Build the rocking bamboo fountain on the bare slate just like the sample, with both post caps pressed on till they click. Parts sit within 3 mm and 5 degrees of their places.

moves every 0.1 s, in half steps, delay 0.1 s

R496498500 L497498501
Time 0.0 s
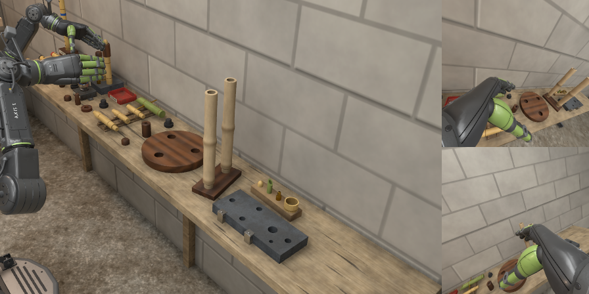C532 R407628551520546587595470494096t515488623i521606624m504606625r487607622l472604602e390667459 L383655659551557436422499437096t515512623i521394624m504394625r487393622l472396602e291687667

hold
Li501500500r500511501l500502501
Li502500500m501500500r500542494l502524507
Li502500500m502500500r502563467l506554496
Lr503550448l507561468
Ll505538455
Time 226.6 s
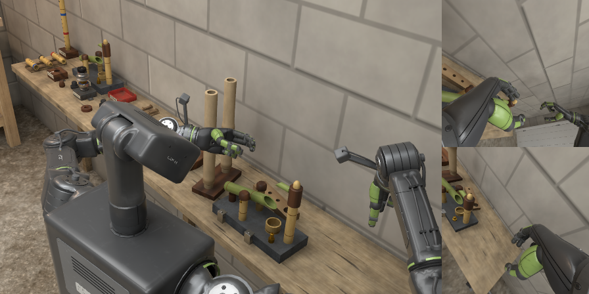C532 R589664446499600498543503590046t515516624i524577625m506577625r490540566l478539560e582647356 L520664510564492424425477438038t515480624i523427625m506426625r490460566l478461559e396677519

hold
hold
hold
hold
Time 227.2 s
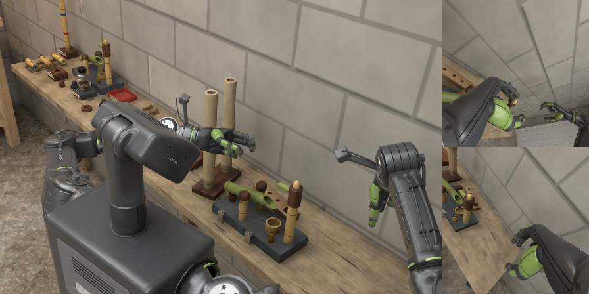C532 R589664446499600498543503590046t515516624i524577625m506577625r490540566l478539560e582647356 L520664510564492424425477438038t515480624i523427625m506426625r490460566l478461559e396677519

hold
hold
hold
hold
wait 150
done
